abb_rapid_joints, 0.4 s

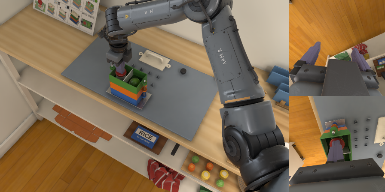R joints 7 122 -54 85 -46 35 -50, 218 -760 1002, 0 0 -100, -75 -66 0, 0. L joints 20 -6 -56 93 37 -113 21, 385 -76 833, 0 0 -100, 0 -100 0, 94. Torso joints 417. Base. Camera 360 -93 1794, -20 -53 -82, -95 32 2
T_ROB_R: MoveAbsJ [6.6,121.6,-53.8,84.8,-45.9,34.9,-49.6], vmax, fine, tool0;
T_ROB_R: g_MoveTo 0.0;
T_ROB_L: MoveAbsJ [20.0,-5.7,-56.2,92.8,36.6,-112.9,20.9], vmax, fine, tool0;
T_ROB_L: g_MoveTo 94.0;
Set_torso [416.9];
Set_base [0.0,0.0,0.0];

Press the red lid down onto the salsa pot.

T_ROB_R: MoveAbsJ [7.2,121.6,-54.3,85.8,-45.7,34.3,-49.2], vmax, fine, tool0;
T_ROB_L: MoveAbsJ [20.0,-5.5,-56.2,93.0,36.6,-113.0,20.9], vmax, fine, tool0;
